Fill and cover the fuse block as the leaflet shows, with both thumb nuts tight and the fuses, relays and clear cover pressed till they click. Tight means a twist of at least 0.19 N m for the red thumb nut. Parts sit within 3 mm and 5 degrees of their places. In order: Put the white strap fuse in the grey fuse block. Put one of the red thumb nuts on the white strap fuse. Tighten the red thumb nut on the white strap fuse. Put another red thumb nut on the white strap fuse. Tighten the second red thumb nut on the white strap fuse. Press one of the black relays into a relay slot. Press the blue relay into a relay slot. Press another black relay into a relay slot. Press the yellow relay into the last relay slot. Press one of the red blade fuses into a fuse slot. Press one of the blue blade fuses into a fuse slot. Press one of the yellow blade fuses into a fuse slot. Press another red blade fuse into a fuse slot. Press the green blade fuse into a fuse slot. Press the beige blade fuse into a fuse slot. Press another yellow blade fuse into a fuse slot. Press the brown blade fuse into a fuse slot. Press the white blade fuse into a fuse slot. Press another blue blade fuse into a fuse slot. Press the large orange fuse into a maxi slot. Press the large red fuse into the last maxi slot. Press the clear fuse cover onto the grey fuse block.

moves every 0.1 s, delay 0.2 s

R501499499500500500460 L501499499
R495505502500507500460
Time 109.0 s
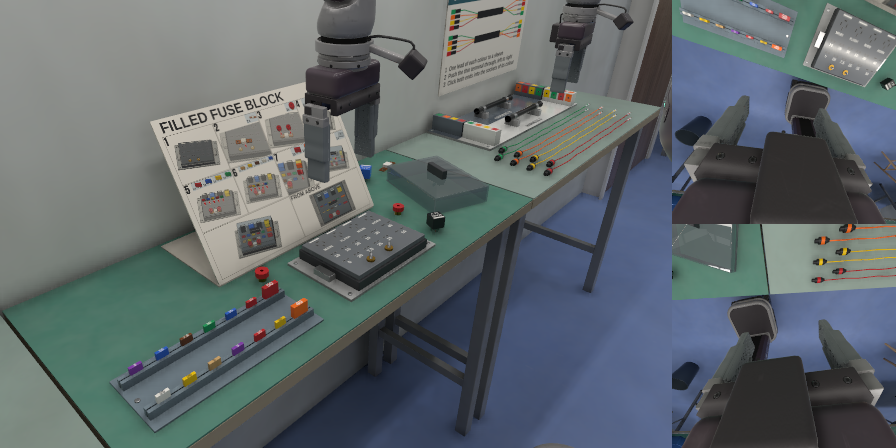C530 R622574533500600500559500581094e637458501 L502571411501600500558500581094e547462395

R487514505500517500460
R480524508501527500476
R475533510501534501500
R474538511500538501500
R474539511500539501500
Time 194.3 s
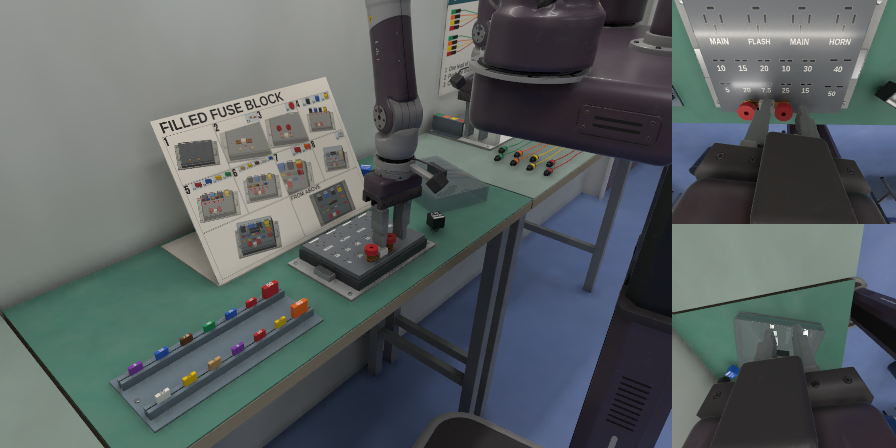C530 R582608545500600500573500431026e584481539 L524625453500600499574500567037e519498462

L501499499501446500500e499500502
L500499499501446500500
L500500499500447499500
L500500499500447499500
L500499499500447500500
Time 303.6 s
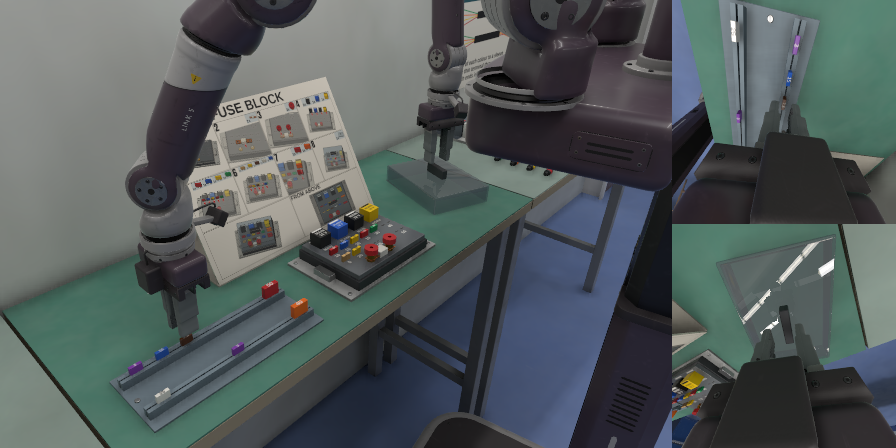C530 R558618533500600499589500545032e558491533 L446627395500600501427500568016e484511396

L501514500
L501509500
L501504500
hold
hold
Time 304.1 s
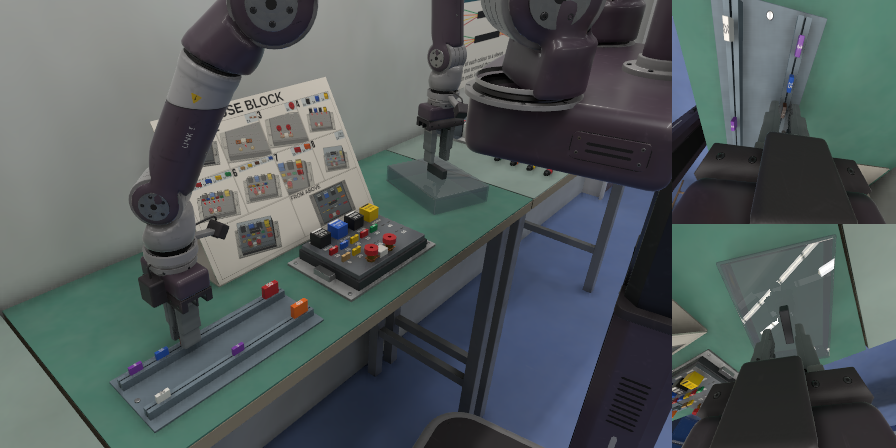C530 R557618534500600499589500545032e558491533 L446633395501600500426501567016e484517396

L501499500500500501484
hold
hold
L501499500
hold
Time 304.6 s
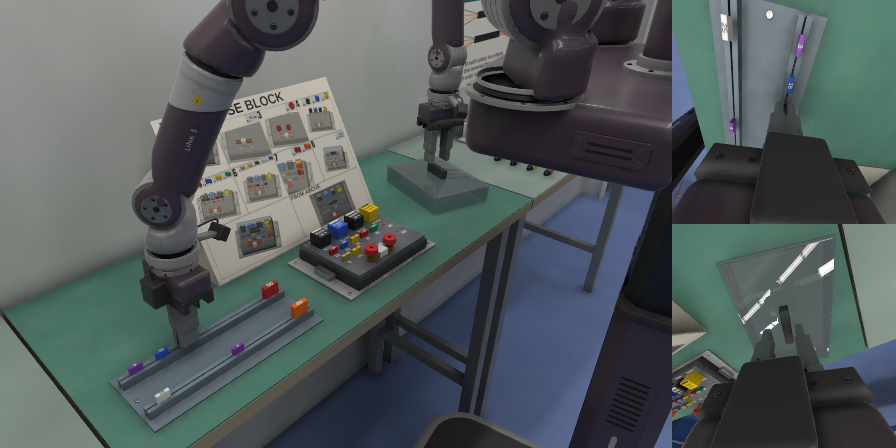C530 R558618534500600499589500545032e558491533 L446633395500600500426500567004e484517396

hold
L501488500500500499500
L503479502
L515480511
L527486522
L536489530
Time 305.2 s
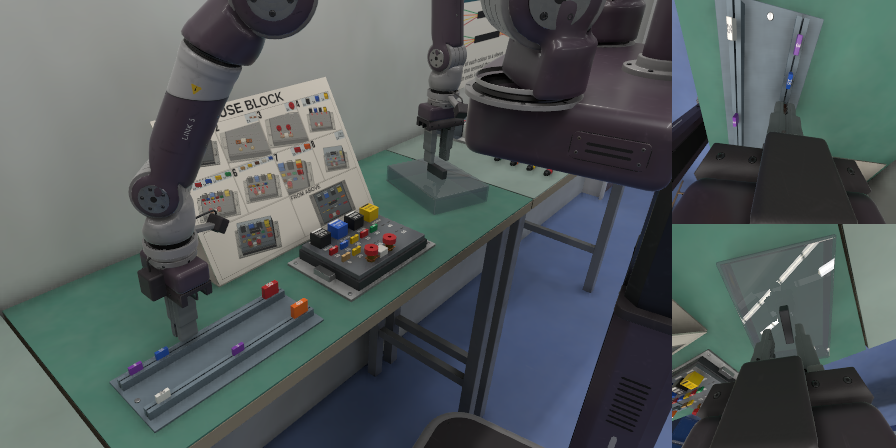C530 R557618533501600499589500545032e558491533 L446629396500600500426500567004e484513397

L540492534
L542493536
L542494536501500499500
L542494535
L542495535
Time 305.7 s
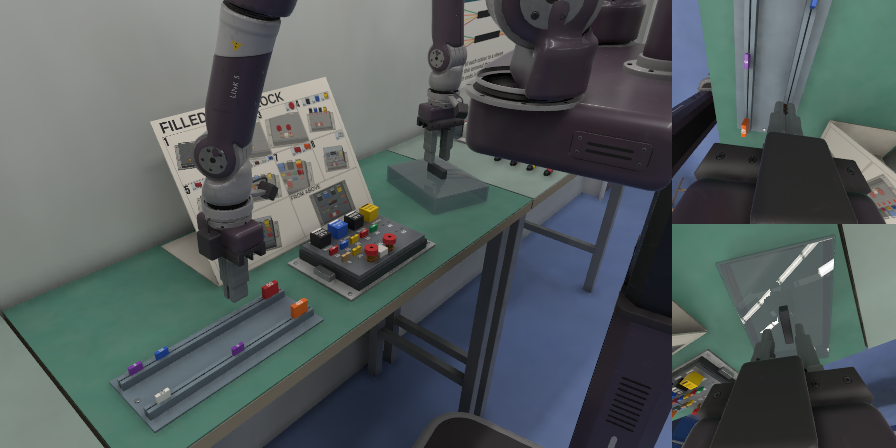C530 R558618534501600499589500545032e558491533 L465623412500600499426501567004e491501408

L543496535501501499500
L542496535
L542496536
L543497536
L542497535
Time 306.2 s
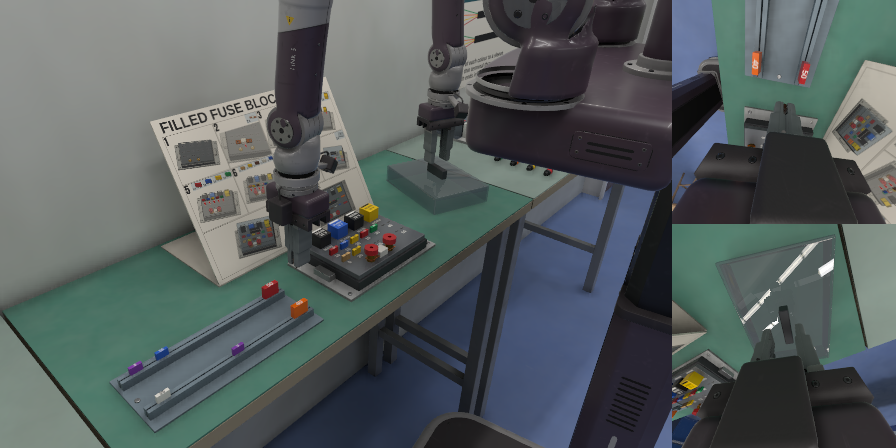C530 R558618534500600499589500545032e558491533 L487621431500600499426501568004e502495424

L542498534
L539501532
L533505527501501500500
L518509516
L505512506
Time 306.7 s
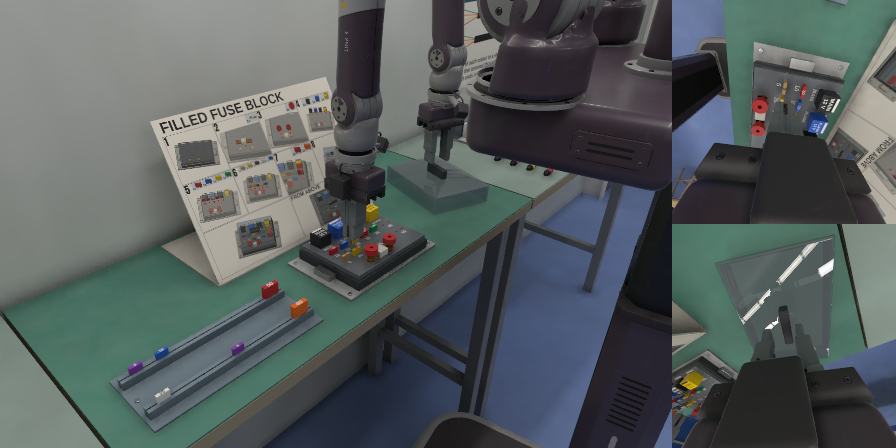C530 R558618534500600499589500545032e558491533 L508620448500600499427501568004e516493442

L500508501
L500502499
hold
hold
hold
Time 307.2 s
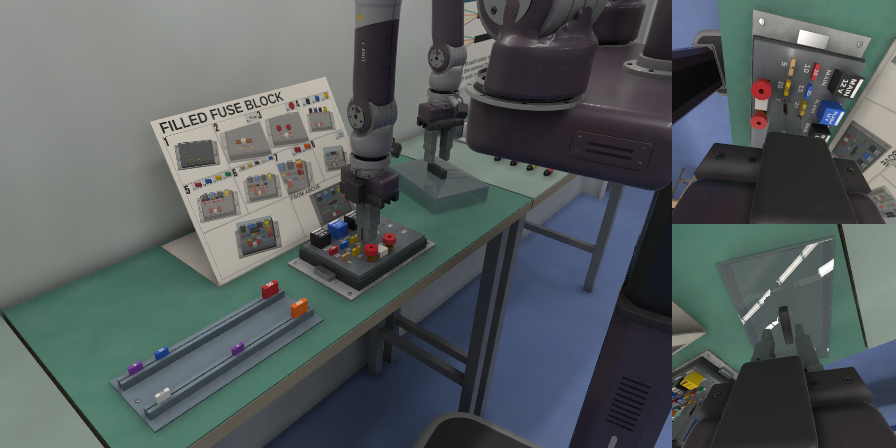C530 R558618534500600499589500545032e558491533 L514624454500600500427500568004e520498446

hold
L500500498
hold
hold
hold
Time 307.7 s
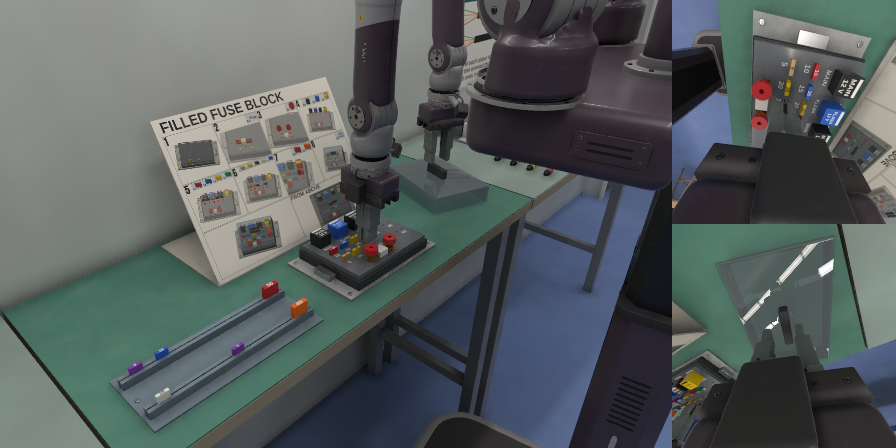C530 R558618534500600499589500545032e558491533 L514624454500600500427500568004e520498446

L500502499
L500508500
L500510500
L500508499
L500506499
L500506499
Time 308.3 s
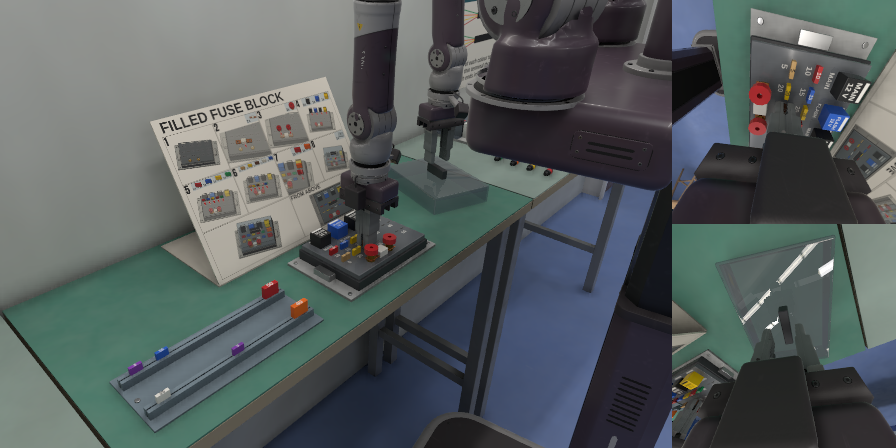C530 R558618534500600499589500545032e558491533 L514627454501600499427501568004e519501446

hold
hold
L500503499
L500504499
hold
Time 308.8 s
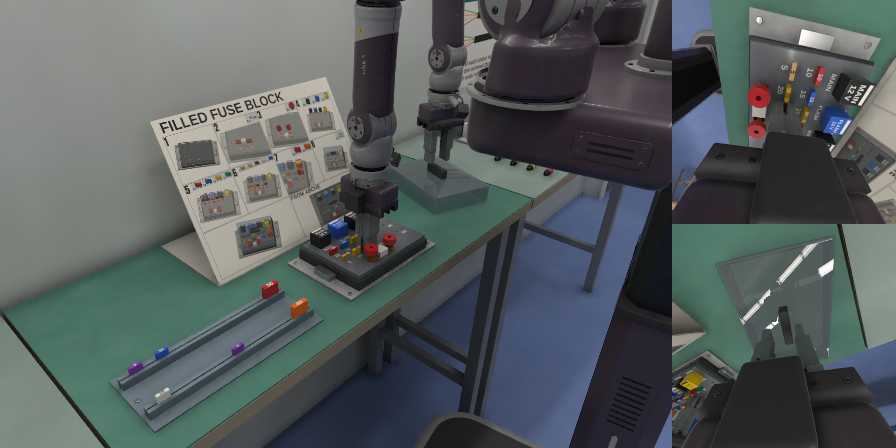C530 R558618534500600499589500545032e558491533 L514629454501600500427501568004e520502446

hold
hold
L500499499
L500499499500500500510
L500499499500500500508
hold
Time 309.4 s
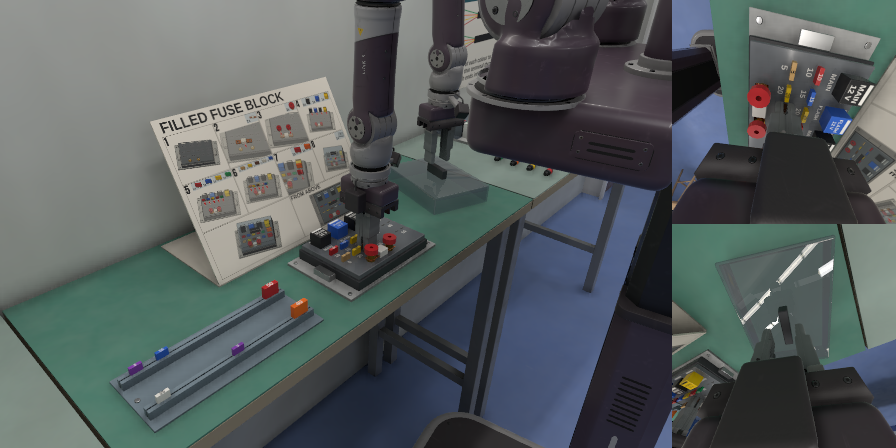C530 R558618534500600499589500545032e558491533 L514629454500600500427500568004e519502446

hold
L501496499
L501479499
L499463497
L489470485e495472482
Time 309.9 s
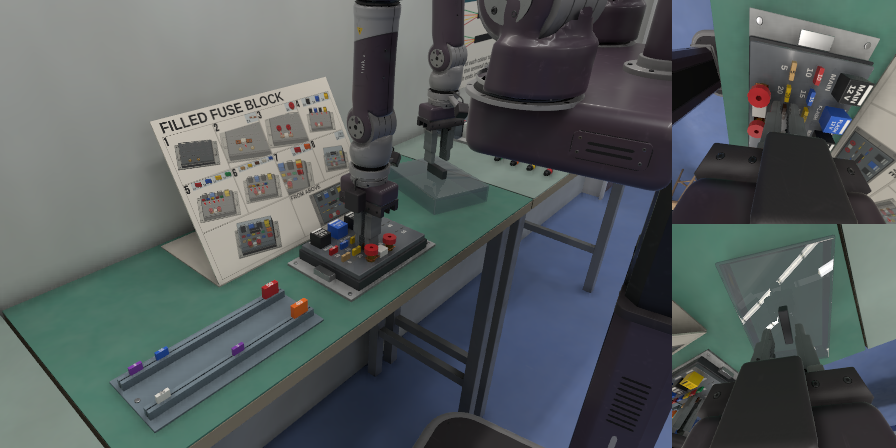C530 R558618534500600499589500545032e558491533 L514628454500600500427501568012e519501446

L479485472500499500504e485487474
L471494463e477496470
Re500500501 L467499459e475500466
L465501456e474503465
Re500500501 L466502455e476504464
